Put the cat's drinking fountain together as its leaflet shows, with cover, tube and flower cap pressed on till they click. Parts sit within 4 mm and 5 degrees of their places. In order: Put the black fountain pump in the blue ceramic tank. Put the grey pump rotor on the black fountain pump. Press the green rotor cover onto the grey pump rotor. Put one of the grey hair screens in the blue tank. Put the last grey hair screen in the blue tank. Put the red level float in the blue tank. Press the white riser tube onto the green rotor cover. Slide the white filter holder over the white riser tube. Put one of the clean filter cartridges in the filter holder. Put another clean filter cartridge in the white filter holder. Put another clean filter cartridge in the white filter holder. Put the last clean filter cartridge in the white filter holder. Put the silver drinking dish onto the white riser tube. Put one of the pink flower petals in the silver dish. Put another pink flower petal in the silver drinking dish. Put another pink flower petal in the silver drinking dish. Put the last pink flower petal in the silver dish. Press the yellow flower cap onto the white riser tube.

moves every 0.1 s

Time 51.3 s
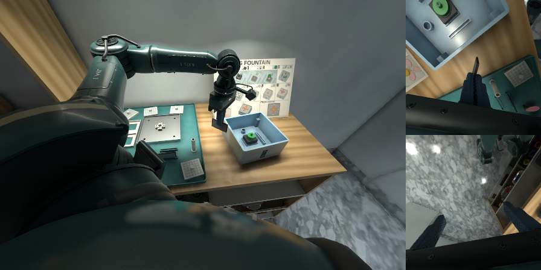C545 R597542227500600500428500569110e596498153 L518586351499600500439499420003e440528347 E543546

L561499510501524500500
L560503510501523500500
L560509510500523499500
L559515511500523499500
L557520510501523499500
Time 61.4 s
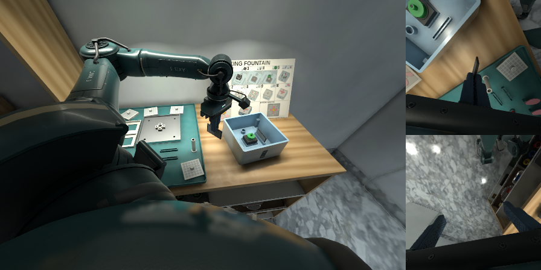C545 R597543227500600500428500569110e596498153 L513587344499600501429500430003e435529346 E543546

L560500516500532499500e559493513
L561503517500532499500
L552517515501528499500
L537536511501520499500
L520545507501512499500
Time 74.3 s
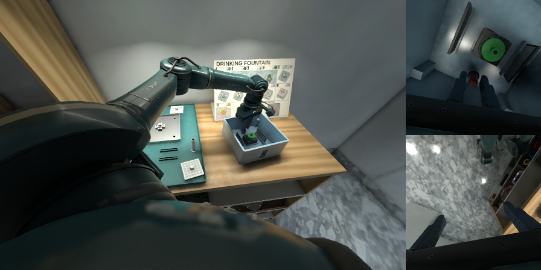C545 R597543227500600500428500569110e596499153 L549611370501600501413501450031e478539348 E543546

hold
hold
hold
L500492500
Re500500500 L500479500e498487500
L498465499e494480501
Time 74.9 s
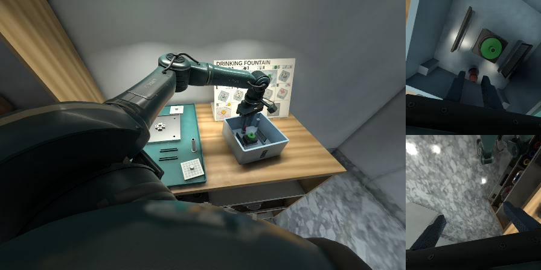C545 R597543227500600500428500569110e596499153 L549605370501600501413501450032e478537348 E543546

L493456497500499500500
L481460491499497500500
L464476484499495500500
L453490479500494500500
L449496476500494501500
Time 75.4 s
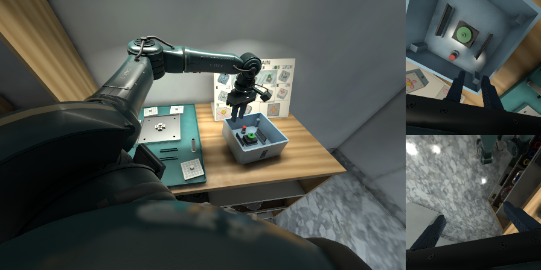C545 R597543227500600500428500569110e596499153 L533591363501600501417502444032e461529350 E543546

L448498475499494501500
L448498476499494501500
L448498476499494501500e447500488
L448498476499494501500
L449499476499493501500
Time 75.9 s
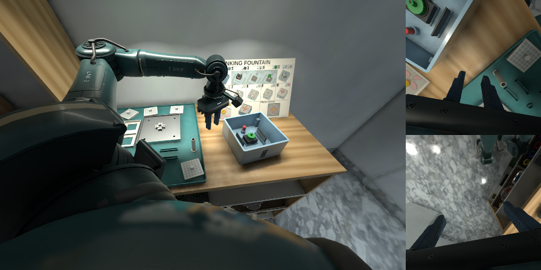C545 R597543227500600500428500569110e596498153 L505590350500600501424501435032e432529345 E543546

L449501477499493501500
L456506479499495500500
L469512485499496500500
L483513492
L493508497
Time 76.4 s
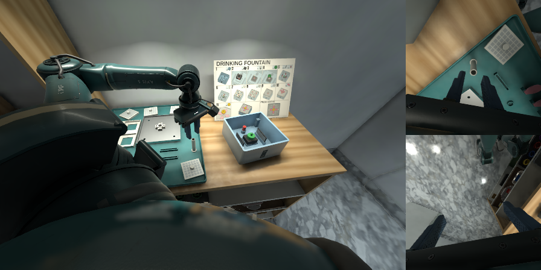C545 R597543227500600500428500569110e596498153 L488594342500600500429500430032e413535335 E543546

hold
hold
hold
L501511501500500501500
L501521501501500501500
L501525500
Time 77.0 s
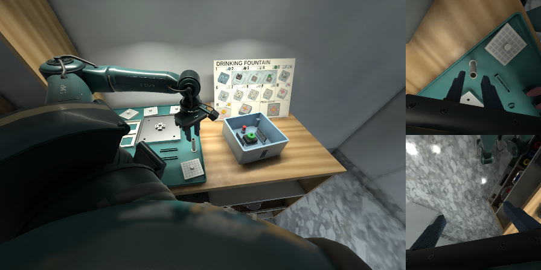C545 R597543227500600500428500569110e596498153 L488598343499600500429499429032e414536335 E543546

L500522500
L500513500
hold
hold
hold
L500500500500500500468
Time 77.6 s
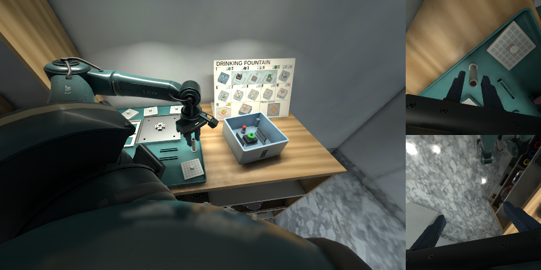C545 R597543227500600500428500569110e596498153 L489604342499600500429500430032e415537336 E543546

hold
hold
hold
hold
hold
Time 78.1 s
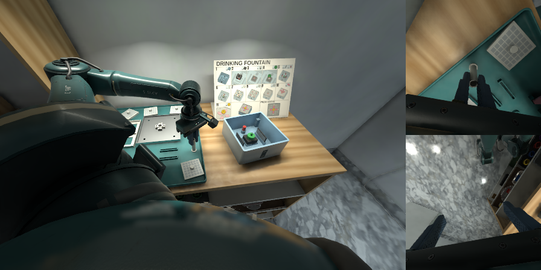C545 R597543227500600500428500569110e596498153 L489604342499600500429500430015e415537336 E543546

L500493500
L500481500
L508470502500499500500
L522465505500497500500e519486512
L536467508500496500500
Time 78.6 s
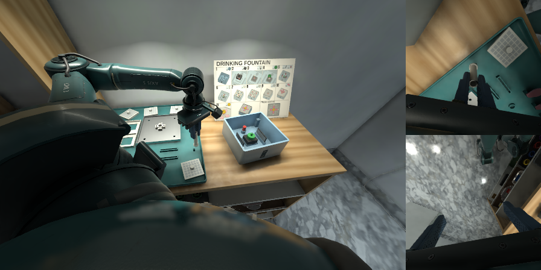C545 R597543227500600500428500569110e596498153 L493593343500600500430500428015e418534338 E543546

L545473509500495500500
L549479510500494500500
L550481510500494500500
L551483510500494500500
L553487511500494499500
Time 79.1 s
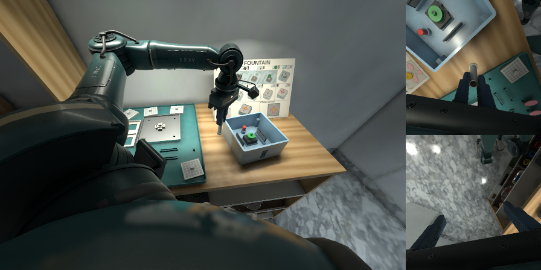C545 R597543227500600500428500569110e596498153 L518581348499600500438499421015e443525348 E543546

L553492511501494499500e552489505
L553498511501494500500e553490501
L553504511501494500500
L552511511500494499500
L541516509501495499500
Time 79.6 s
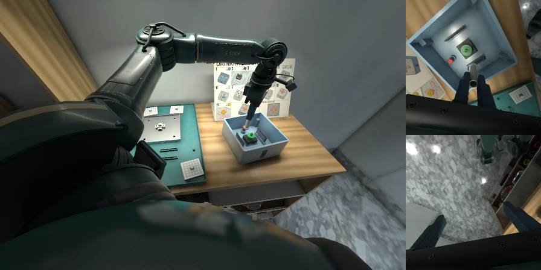C545 R597543227500600500428500569110e596498153 L546581354499600500448499415015e472523348 E543546

L523522506501497499500
L508520503
L501511502
hold
hold
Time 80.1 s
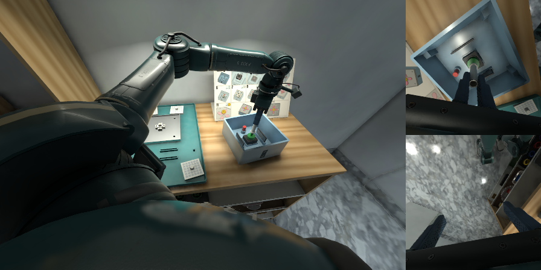C545 R597543227500600500428500569110e596498153 L553588355499600500450500414015e478526347 E543546

L500501500
L500502500
L500504500
L500505500
L500506500
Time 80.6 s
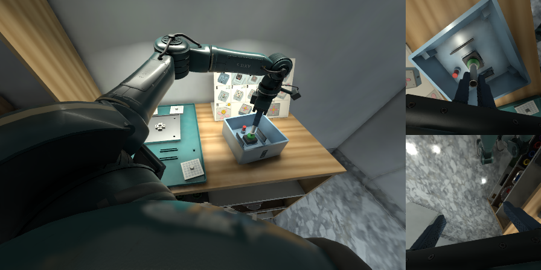C545 R597543227500600500428500569110e596499153 L553590355499600500450500414015e478527347 E543546

L500505500
L500505500
L500505500
L500505500
L500505500
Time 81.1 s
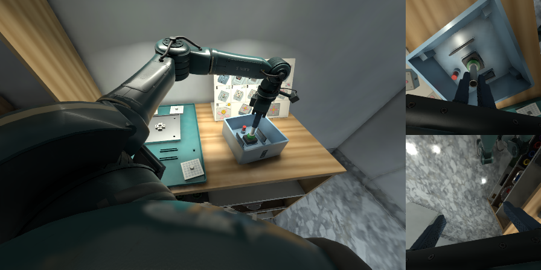C545 R597543227500600500428500569110e596499153 L553593355499600500450500414015e479528347 E543546

L499505500
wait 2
L500503500
L500505500
L500507500
L500509500500500500500
L500511501
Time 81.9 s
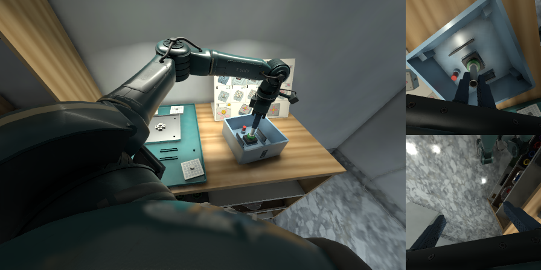C545 R597543227500600500428500569110e596499153 L553593355500600501450501413015e479529348 E543546

L499513501
hold
L500509500
L500507500
L500505500
L500502500
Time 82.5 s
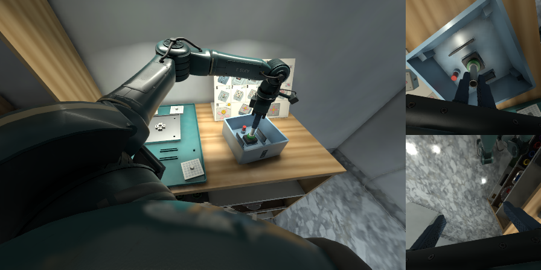C545 R597543227500600500428500569110e596499153 L553593355500600501450500413015e479529348 E543546

L500501500
hold
hold
L500501500500500500527
hold
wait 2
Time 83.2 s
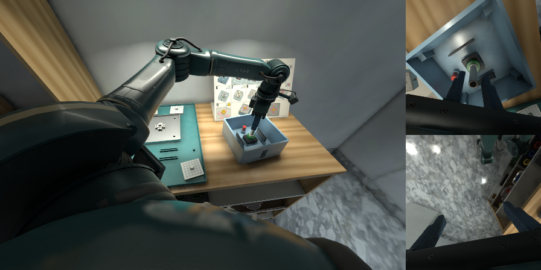C545 R597543227500600500428500569110e596498153 L553594355500600501450500413036e478529347 E543546

hold
hold
L500497500
L500486500
L497475501
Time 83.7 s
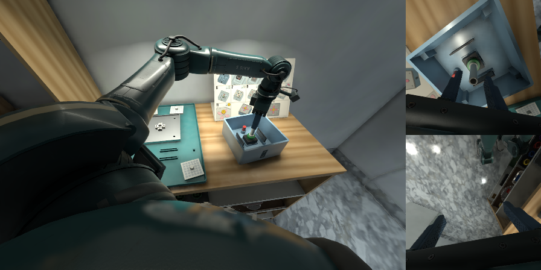C545 R597543227500600500428500569110e596498153 L553590355500600501450501413042e478528347 E543546

L485471501500501500500
L470476502500502500500
L457488503500503500500
L450500504500504500500
L447506504500504500500e447501500
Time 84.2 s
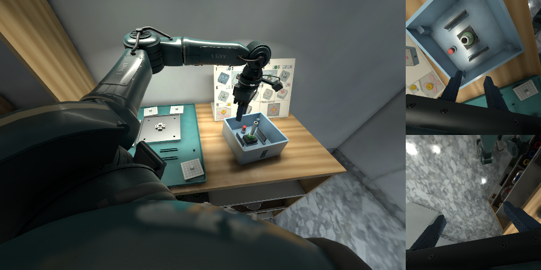C545 R597543227500600500428500569110e596499153 L533583357500600501446501416042e461525349 E543546

L447507504499504500500
L447506503499504501500
L447507503500504501500
L447507504500504501500
L447507504499504500500
